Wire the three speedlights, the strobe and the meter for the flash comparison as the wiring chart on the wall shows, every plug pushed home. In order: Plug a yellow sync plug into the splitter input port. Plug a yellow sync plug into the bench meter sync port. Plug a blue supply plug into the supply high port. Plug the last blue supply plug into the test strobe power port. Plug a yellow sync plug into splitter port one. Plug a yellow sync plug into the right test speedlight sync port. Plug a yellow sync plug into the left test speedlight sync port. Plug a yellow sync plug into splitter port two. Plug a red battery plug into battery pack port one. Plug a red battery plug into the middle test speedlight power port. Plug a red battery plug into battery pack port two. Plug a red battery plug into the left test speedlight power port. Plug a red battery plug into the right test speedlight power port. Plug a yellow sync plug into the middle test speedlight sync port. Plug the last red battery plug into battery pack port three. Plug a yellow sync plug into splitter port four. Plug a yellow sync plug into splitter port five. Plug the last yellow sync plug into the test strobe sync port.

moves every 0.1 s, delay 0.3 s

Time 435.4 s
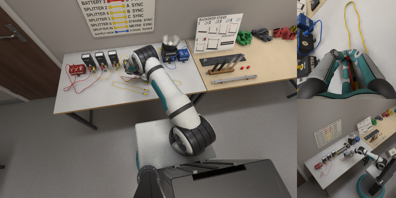C564 R514720412577562516440579487008t500494645i510499646m510510645r490510645l491499646e498601347

R501481499
R501483499
R501489500m474472468l541509460
R501496499t500527477l541508460
Rm473474468l541507460
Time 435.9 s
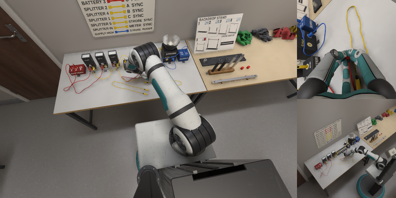C564 R514714412577562516440579487007t500494645i509499646m511510645r490511645l491499646e498596346

Rm472474468
R501497499500499499500r525472468
R498490497500497499500i462509463m472475468
R493482493500494498500l541507460
R484475488501488496500l541506460
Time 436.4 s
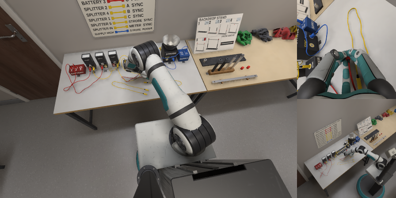C564 R514712412577562516440579487007t500494645i509499646m511509645r490510645l491499646e498594346

R475472484501482494500m471475468
R469474482501478493500
R467479481501476492500r526472468
R465485482501475492500m471476468
R465488483501474493500r526473468l542505460
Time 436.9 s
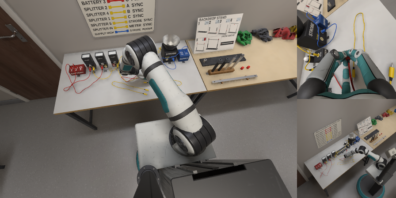C564 R505701407576556533450583476007t500494645i509498646m511509645r490510645l491499646e494585339

R465491484501474494500m470476468
R465493484501475495500i462508463
R463494486501475495500i462511462m475472467r524470467l540510460
R461496487501474496500
R460498490501474497500
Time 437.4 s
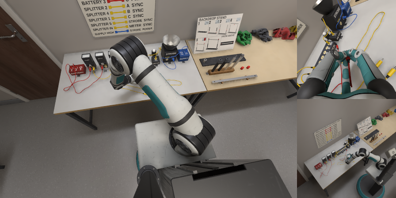C564 R486694399558546567477589460007t500494645i509498646m511509645r490510645l491499646e485575326

R459499492501475498500
R459502496502476499500
R459504500502477500500
R459506505502479501500
R459508509502482502500
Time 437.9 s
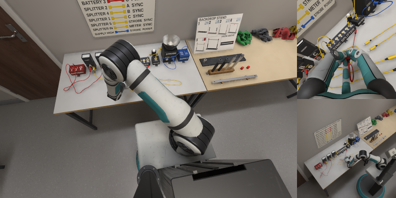C564 R463693395525541588502590457007t500494645i509499646m511509644r490510645l491499646e479572318

R462511514502484502500
R465513518503486503500
R469516523503488503500
R473519527504490503500
R479521531504494504500
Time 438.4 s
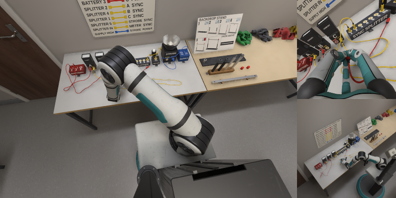C564 R440698400493538592515592463007t500494645i509499646m511509644r490510645l491499646e476578318

R485523534504497505500
R490520538505500506500
R494515540505503506500
R497507535505504506500
R498502525504503505500
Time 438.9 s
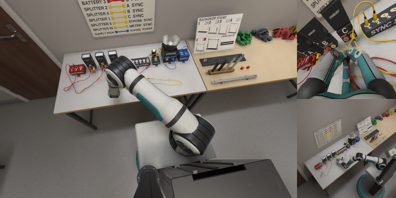C564 R427708413480531593514595471007t500494645i509498646m511509644r490510645l491499646e475596326

R500499514
R502499505501500501500
hold
hold
hold
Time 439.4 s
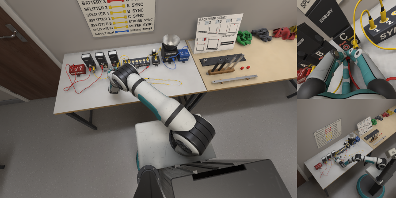C564 R424712428482523596505597477007t500494645i509498646m511509644r490510645l491499646e476612331

hold
R501498500
hold
hold
R501498499
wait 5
R501498502500499501500
R501497505
R501497506
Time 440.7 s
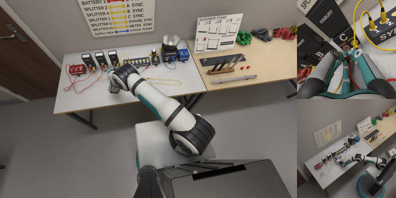C564 R424712429481523596505597478007t500494645i509498646m511509644r490510645l491499646e477612331

R500498504
R500498504
R501499504
R501499504
R500498504
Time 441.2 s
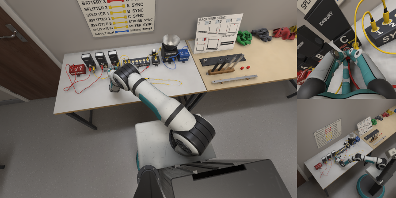C564 R424712431480523595504597478007t500494645i509498646m511509644r490510645l491499646e477612332

R501498504
R501499503m475472468
hold
hold
R500498504
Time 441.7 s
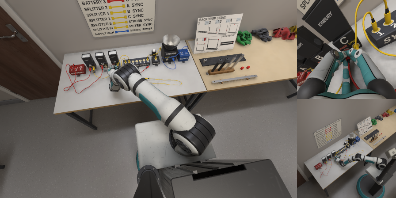C564 R424712433480523595504597478007t500494645i509499646m511509644r490510645l491500646e478613333

R500498507
R500498509
R499498511
R499498512
R499498511
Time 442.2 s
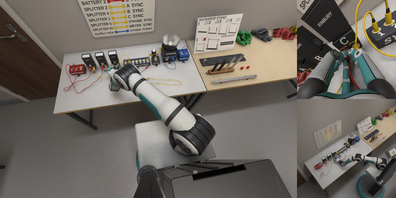C564 R424712434480523595504597477007t500495645i509499646m511509644r490510645l491500646e478614334

hold
R499498510
R500498506
R501498501
R502498498
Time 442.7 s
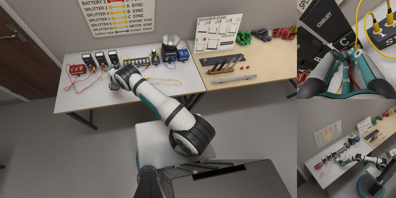C563 R423712436480523595505597477007t500495645i509499646m511509644r490511645l491500646e478615335

R502498497
R502498497
hold
hold
R501498501
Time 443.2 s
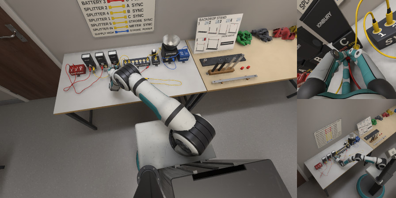C564 R424712434480523595504597478007t500495645i509499646m511509644r490511645l491500646e478613333

R501498504t500526478i463511463m475472468r523471468l540509461
Rt500518486i471508475m480478479r519477478l530507474
R501498502t500500496i491501492m491493493r508492493l509500491
R501498501t500487501i508496500m500505501r499504501l492495499
R501498500t500487502i510496501m501507502r498506502l490495500
R501497498i508498502m501508503r499507503l491496502
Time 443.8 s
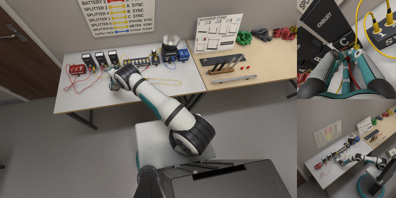C564 R424712434480523595504597478007t500494645i509498646m512509644r490511645l491500646e478614334

R501498496m500508503r499505502l495498502
R502498492m500507502r500502500
R503499489t500498500i502499500m501506501r499501499l498500500
R503499487t500496500i504498500m503506501r498502500l496499500
R503499486t500499500i502499500m502503500r499500500l498500500
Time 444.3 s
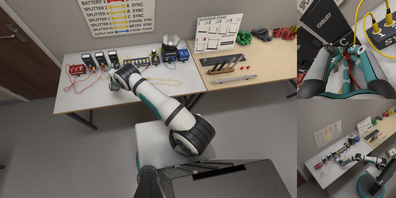C564 R424712434480523595504597478024t500480647i518494647m512515646r488517647l481494646e478613333

R504498484t500497500i504499500m503504500r498503500l496499500
R504498484t500495500i506498500m504505499r497504500l495498500
R502499490m505505499l495498500
R501499496m504503499
Ri501500500
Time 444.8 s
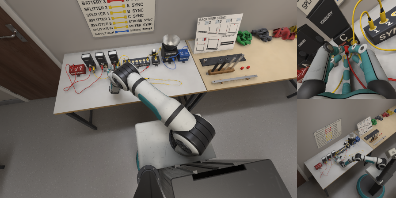C564 R425712427480523595504597478032t500477647i521493647m514523647r487518647l478493647e477610331

Rm501500500r499501500
Rm500499500
Rm499498501
R502493497m499498501
R503481492m499498500
R506470485498502500500m499498500
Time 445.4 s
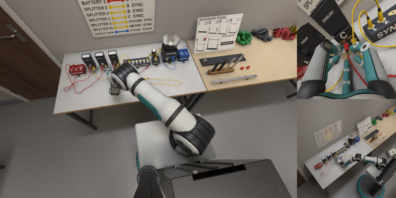C564 R425712425480523595504597478042t500472647i527491647m519526646r484523647l473491647e476609330

R511464479495506501500m499498500
R520468475490513502500t500503500i497501500m498497500r502497500l503501500
R529481472485520504500t500505500i495501500m496496500r503496500l505501500
R535492472481524506500t500503499i496501498m497496498r503496498l504501498
R536498473480525508500t500501500i499500500m499499500r501499500l501500500
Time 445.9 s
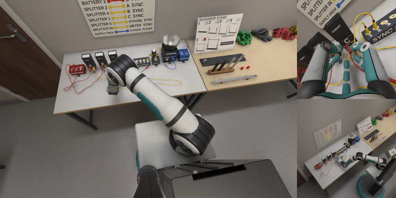C564 R429700418486527595502596473040t500472647i526491647m517523647r483523647l473491647e476596327

R536500475481525509500t500501500i499501500m499498500r501499500l501501500
R535502476482525511500t500504498i495502498m497495498r503495498l505502498
R534503477482525512500t500501500i499501500m499499500r500499500l501500500
R534504478483525512500t500502500i497501499m498497499r502497499l503501499
R533505479484526513500t500498501i502499501m501502501r499502501l498499501
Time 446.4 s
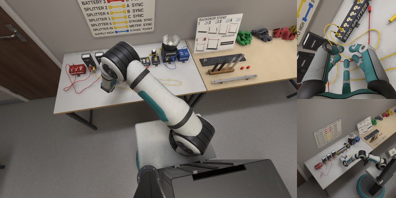C564 R448698404517557580473581448031t500477646i522493646m514519646r486519646l477493646e479576320

R533506480485526514500l499500501
R532506481486526515500i502499501
R532507481486526515500l499500501
R531508482487526514500
R530508483489527514500
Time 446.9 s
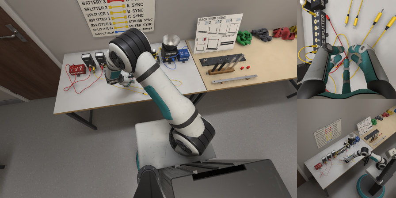C564 R465701391530582548432554451029t500477646i521493646m513518646r487518646l479493646e487566321

R530509483490527514500
R530510483490527514500
R529512483491528513500
R528513483492529512500
R525513485494526510500
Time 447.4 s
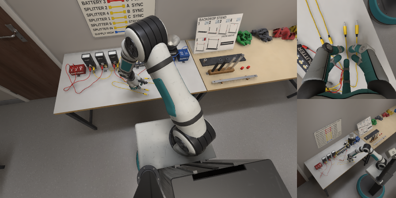C564 R479706382523595520406527479030t500477646i522493646m513518646r487518646l478493647e499560326

R519512489496520507500
R512508493497513504500
R505503497
R502500498500501501500
hold
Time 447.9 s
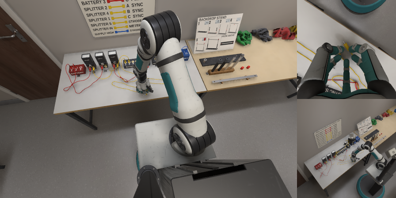C564 R492713374508600500403508523030t500477646i522493646m513518646r487518646l478493647e509560333

hold
hold
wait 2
R502507498500501500500
R503513497
R503514498500501500500
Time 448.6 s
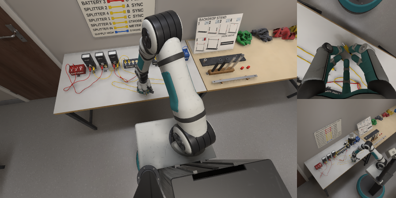C564 R493714373506600498404506528030t500477646i522493646m513518646r487518646l478493647e510560333

R501510499
R502508499
R503505499t500501500i499500500m499499500r500499500l502500500
R503503499t500502500
R502501498499500499500t500501500r501499500l502501499
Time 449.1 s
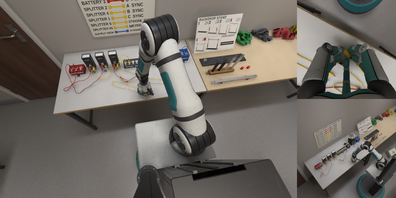C564 R494720372506600498405507529030t500477646i522493646m513518646r487518646l478493647e509564336

R500499499497500493500i498501500m499499500l502501499
R499498500495500486500r501499500
R497497500494500481500t500501500
R497497501494500478500m499499500l501500500
R497497501494500477500
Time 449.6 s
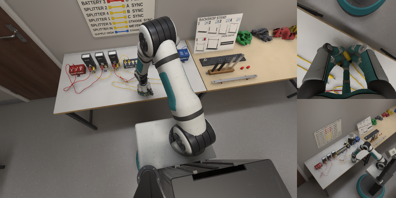C564 R494721372513599495405514529027t500478646i520493646m512517646r487517646l480494646e507566337

R497498501493500477500r501499500l501500500
R496499500493500477500i499500499m499499499
R496499500494500479500
R498499500497500487500t500501500l501501500
hold
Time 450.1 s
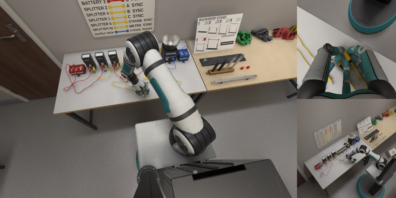C564 R493720372551585484419553525026t500479646i519494646m512517646r488517646l482494646e495579338

hold
Rm499499500
Rt500503499i497501499m498497498r503497498l504501498
Rt500512494i484505492m490486491r511486491l516505491
Rt500522486i471510480m482475479r519475478l528509479
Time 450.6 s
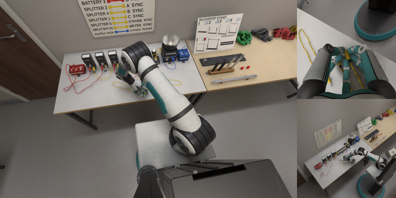C564 R493720372564575480429566523024t500480646i518494645m511516646r488516646l482495646e490589338

Rt500525481i467511471m477471470r523471469l532510471
Rt500520485i471510474m478475472r521475472l528510474
Rt500518486
R501498499t500517488r521476473
R501492499
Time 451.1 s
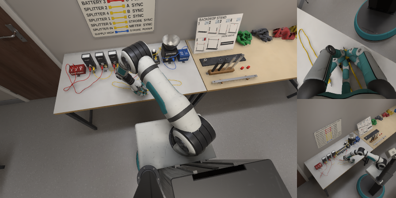C564 R493720372563575480429566523008t500490641i510496641m510508642r491508642l491497641e490589338

R501486500m477477472
R501482500
R502482499499500500500
R501488499
R501495499
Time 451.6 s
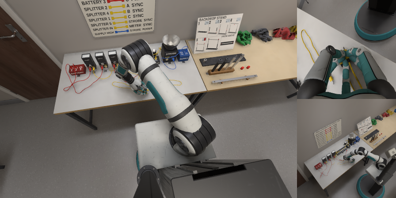C564 R493716373563575481429566523008t500490641i509496641m510508642r491508642l491497641e490587338

hold
hold
Rt500516488i472511474m476477472r522476473
hold
hold
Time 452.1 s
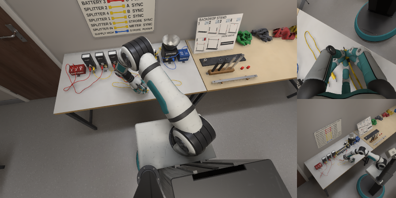C564 R493712372563575480429566522008t500490641i510496641m509508642r491508642l491497641e491583337

R495496502502493500500
R487493505504485499500
R477491509506477499500t500516489m475477471r523476472
R471492512507472499500
R466493514508469499500
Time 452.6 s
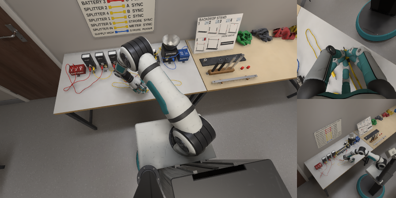C564 R492712373564575483428566520008t500490641i509496641m509508642r491508642l491497641e490583336

R463496515508468498500t500517487i474512475r523477472l527509476
R461498517507468498500
R460500518506468499500t500517486i474511476
R458501520506468499500
R455501521506468499500
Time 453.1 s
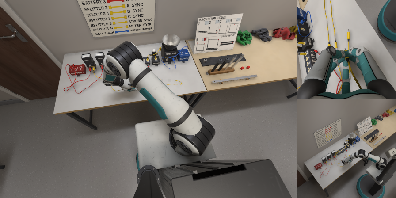C564 R474708382563572530428568487007t500491641i509497641m509508642r491508642l491497641e481580326

R453502523506467499500
R452503525505467499500m474478471
R451504526505468499500
R449504528506468499500m474478470
R449505530506469498500
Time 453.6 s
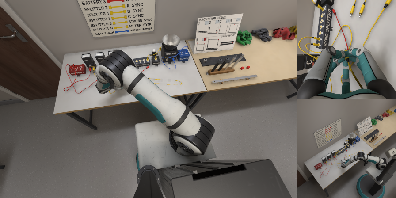C564 R449709395535566567447573456007t500491641i509497641m509508642r491509642l491497641e475583320

R450504532506470498500i474510476l527508476
R452504534507472499500t500518486i472509474m479474472r521475472l529509474
R456504535508474499500
R468502533507481499500
R482500527504489499500
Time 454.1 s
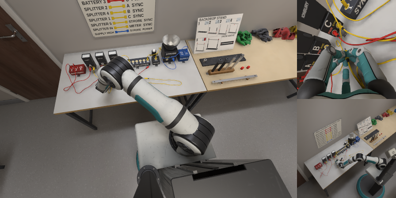C564 R423712410500559581476579443007t500491641i509497641m509509642r491509642l491497641e473593322

R494498516
R500498506501499501500
hold
hold
hold
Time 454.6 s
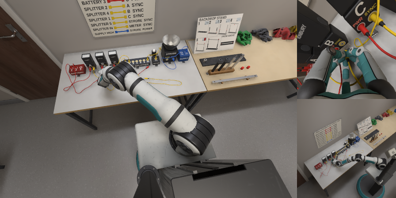C564 R407713424478552582495584446006t500491641i509496641m510508642r491508642l491497641e474605328

hold
hold
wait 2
R501499499507501501500
R501499499513502502500
R501501498515503503500
